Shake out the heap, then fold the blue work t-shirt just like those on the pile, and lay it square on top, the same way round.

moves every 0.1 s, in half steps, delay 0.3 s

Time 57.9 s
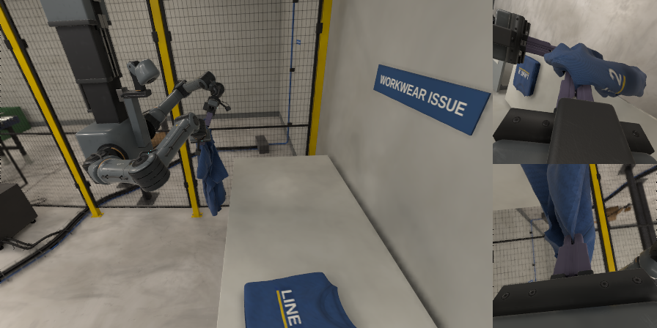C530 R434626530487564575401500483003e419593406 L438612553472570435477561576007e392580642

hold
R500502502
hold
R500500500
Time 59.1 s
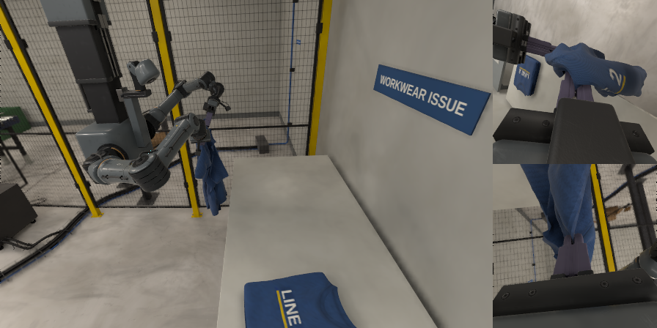C530 R434626531487564576401500483003e419594406 L438612553473571435477561576007e392580642

hold
hold
hold
hold
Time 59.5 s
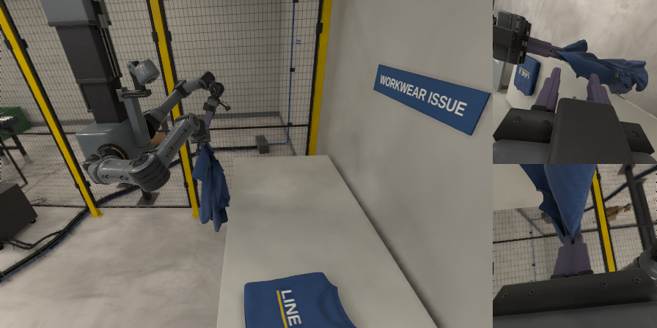C530 R434626531487564575401500483003e419594406 L438612553473571435477561576046e392580642

hold
R502484496490502499500 L508480529
R503468490480504498500 L517460557502500502503e479450484
R503460490478504496500 L521452566e468426473
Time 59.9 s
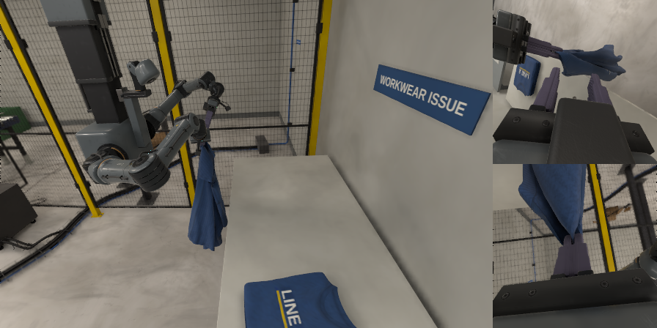C530 R434626531487564575401500483003e419594406 L438612553473571435477561576046e392580642

R503462490478506498500 L519454567500500500505e467414461
R501464490480506498500 L517456563e471410444
R501466490480504498500 L517458557e486408421
R503464492484504497500 L510486545499494508500e498450448
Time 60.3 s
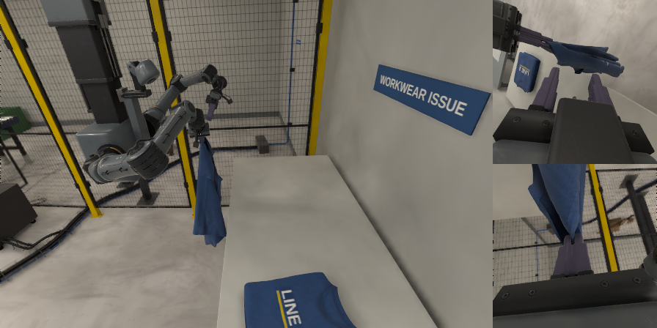C530 R435618528491576565401500487003e418581412 L442602567472571435477561576051e386566636

R502462498490504499500 L500526530493484519500e508522521
R500464502494506500500 L494554521492480527500e507572566
R500464504494506500500 L493558519492478529500e498580570
R502462502494506498500 L493554517492478527500e489578563
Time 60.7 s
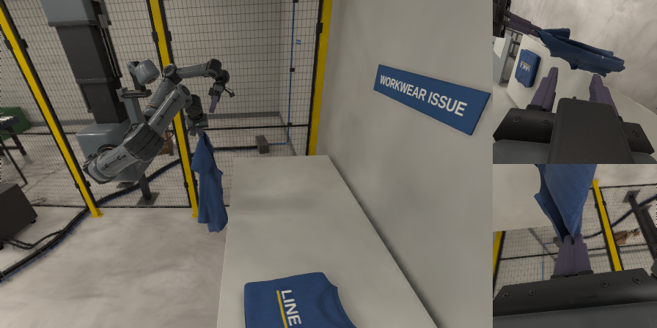C530 R436610527494583555401500490003e415571418 L444600577472567431468561573051e385558630

R502462502494506498500 L495554518492478527500e488578555
R500462502494504500500 L495554518490478527500
R502464502492504501500 L495554518490478527500
R502464502492506501500 L495556518492480527500
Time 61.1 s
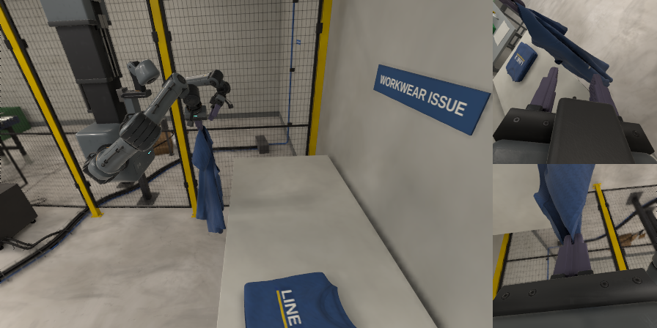C530 R436602527497586551400500494003e413564422 L443613581471556422444556561051e383575644

R500462504494506500500e474460524 L495556518492480527500
R500462502494506498500e464454521 L495554518490478527500
R502462502494506498500e466458525 L495554518490478527500
R502462502494506500500e468462529 L495556518492478527500
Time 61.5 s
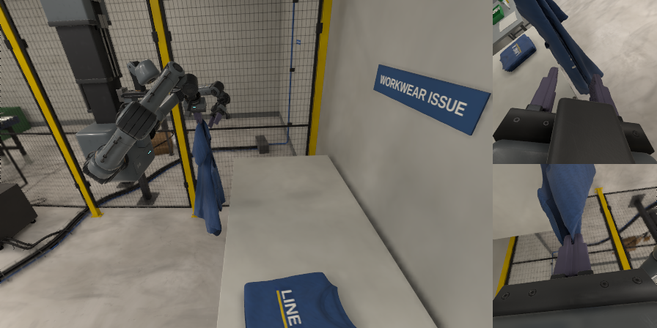C530 R436594528499588547400499498003e408556428 L442625585474544414425546547051e380592652

R502462502494506500500e462462529 L497556518492478527500
R500462502494506500500e462464531 L497554518492478527500
R500462502494506498500e467468535 L498554520492478527500
R502462502494504498500e463468537 L500556520490478527500
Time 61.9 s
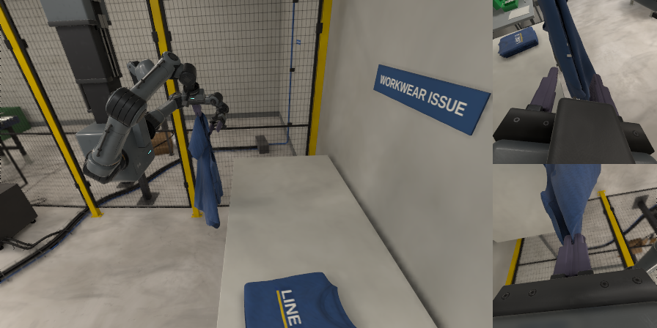C530 R436586528501591542400500503003e400547434 L441637589481533407410531530051e372604657

R502464502494504500500e457466540 L498556520490478527500
R500464502492506501500e457468544 L498556520492478527500
R500464502492506501500e460474547 L498556520492478525500
R502474502496504498500e473486534 L499538514493484519500
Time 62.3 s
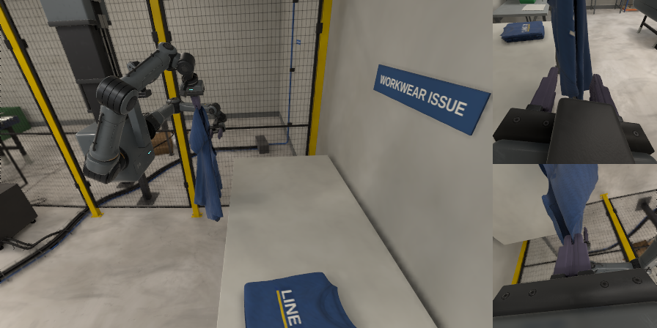C530 R437577529502593537400500506003e392540442 L440650593491522403402512512051e365612659

R500488500 L498514504
L502502500
L502500500
hold
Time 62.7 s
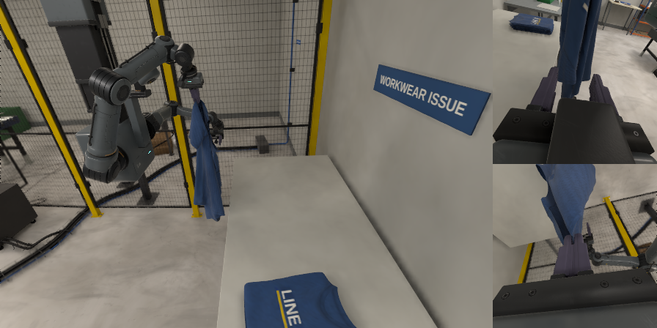C530 R437572529504594534400501509003e385536449 L440658596499517402400499501051e360616659

hold
hold
hold
hold
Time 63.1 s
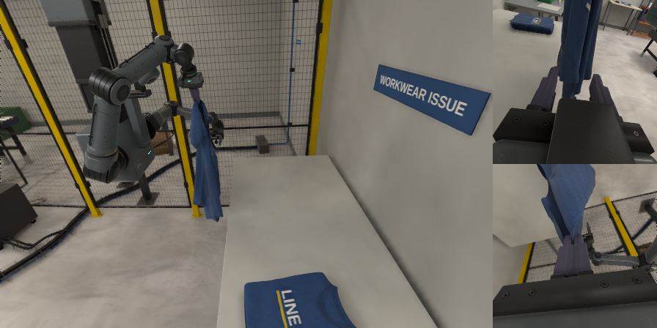C530 R437572529504594534400501509003e386536449 L440658596499517402400499501051e360616659

hold
hold
hold
hold
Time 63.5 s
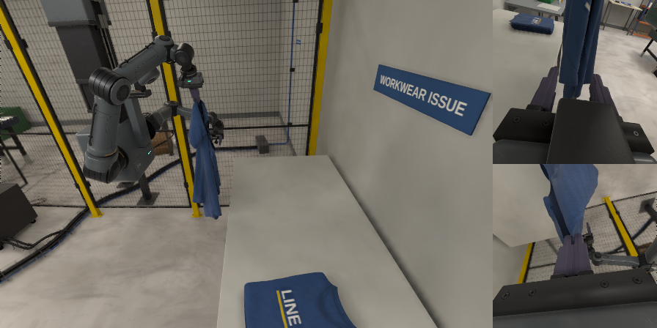C530 R437572529504594534400501509003e386536449 L440658596499517402400499501051e360616659

hold
hold
hold
hold
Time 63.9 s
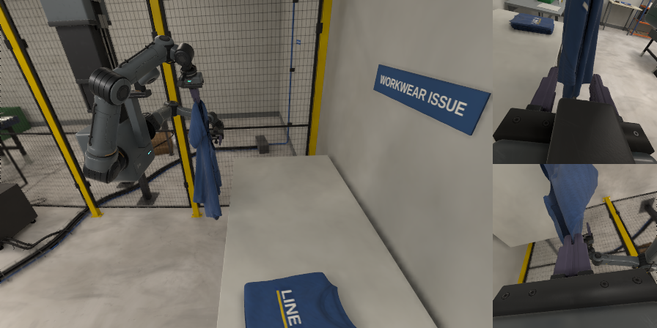C530 R437572529504594534400501509003e386536449 L440658596499517402400499501051e360616659

hold
hold
hold
hold
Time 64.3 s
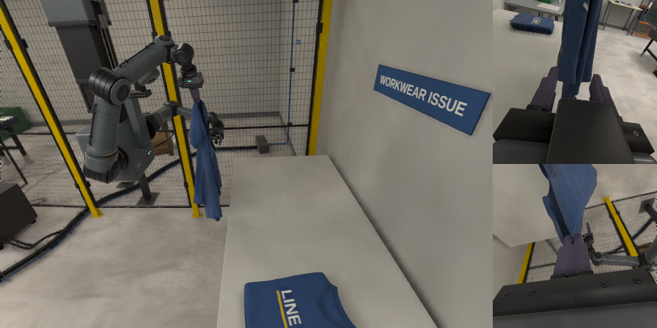C530 R437572529504594534400501509003e386536449 L440658596499517402400499501051e360616659

hold
hold
hold
hold
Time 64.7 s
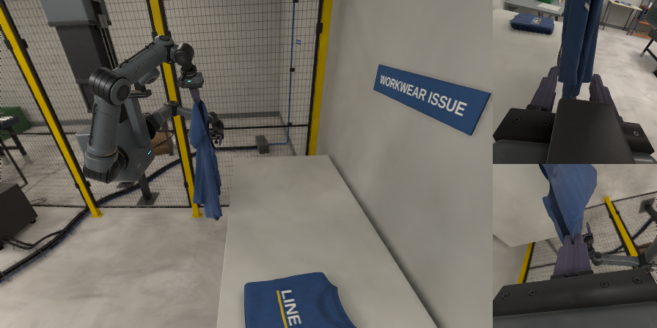C530 R437572529504594534400501509003e386536449 L440658596499517402400499501051e360616659

hold
R500500500500486500500 L502502494500504500500
R500500500498470498500 L501502488500506500500
R500498502498464496500 L503502486498506500500
R498498502498464496500 L503504488498506500500
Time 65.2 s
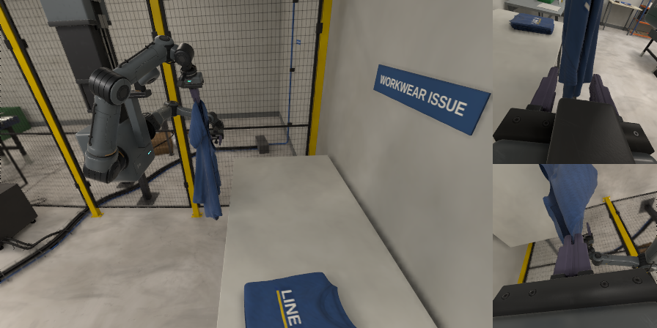C530 R436572529502594534400501505003e385536449 L440658596498517402400499502051e361615659

R498500500498464496500 L503504488500508500500
R498500500500466496500 L503502486500508500497
R498500500500466496500 L501504486498506500500
R498498500498464496500 L501504486498506500500
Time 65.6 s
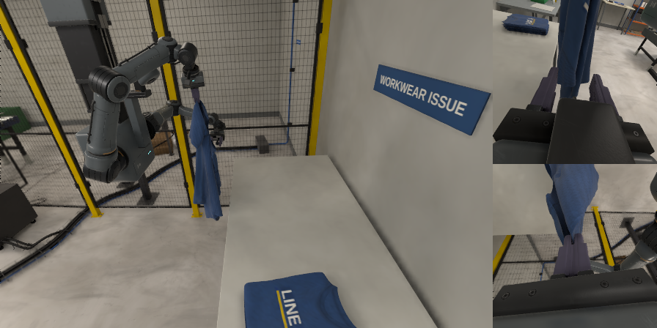C530 R436572529496595532403503477003e383535454 L440659593493517402400499507051e365614659

R498498500498464496500 L501504488498506500497
R498500502498464496500 L503502488498506500500
R500500500498464496500 L503502486498508500500e524504494
R500500500498466496500 L501502486500508500500
